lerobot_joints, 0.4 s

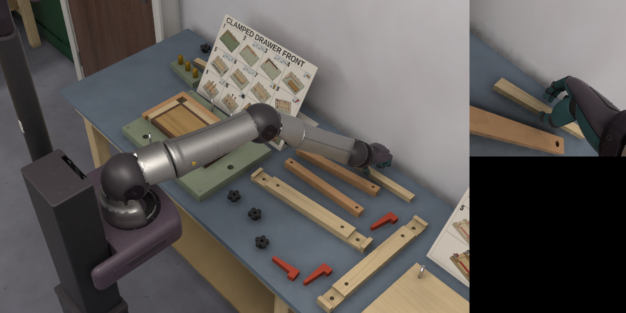R joints 14 86 -8 40 -107 -20 102, 818 -165 33, 19 1 -98, 98 5 19, 28, tips 15 26 125, 24 70 125, 6 68 125, -10 40 66, -21 39 59. Torso joints 829. Base. Camera -388 -896 1440, 46 53 -71, 75 -66 0
{"j1.pos": 14.4, "j2.pos": 86.0, "j3.pos": -8.1, "j4.pos": 39.7, "j5.pos": -106.9, "j6.pos": -19.7, "j7.pos": 101.7, "grip.pos": 29, "thumb_x.pos": 15.0, "thumb_y.pos": 25.8, "thumb_z.pos": 124.6, "index_x.pos": 23.6, "index_y.pos": 69.5, "index_z.pos": 125.1, "middle_x.pos": 6.2, "middle_y.pos": 68.3, "middle_z.pos": 125.4, "ring_x.pos": -9.7, "ring_y.pos": 40.0, "ring_z.pos": 65.9, "little_x.pos": -21.0, "little_y.pos": 39.3, "little_z.pos": 59.5, "t1.pos": 828.7, "forward.pos": 0.0, "left.pos": 0.0, "turn_left.pos": 0.0}

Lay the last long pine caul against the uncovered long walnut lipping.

{"j1.pos": 14.8, "j2.pos": 88.2, "j3.pos": -7.3, "j4.pos": 38.0, "j5.pos": -105.9, "j6.pos": -18.9, "j7.pos": 99.9, "grip.pos": 24, "thumb_x.pos": 15.1, "thumb_y.pos": 26.1, "thumb_z.pos": 124.7, "index_x.pos": 23.6, "index_y.pos": 63.1, "index_z.pos": 125.2, "middle_x.pos": 6.2, "middle_y.pos": 65.2, "middle_z.pos": 124.7, "ring_x.pos": -9.7, "ring_y.pos": 39.9, "ring_z.pos": 65.8, "little_x.pos": -20.7, "little_y.pos": 39.4, "little_z.pos": 59.5, "t1.pos": 828.8, "forward.pos": 0.0, "left.pos": 0.1, "turn_left.pos": 0.0}
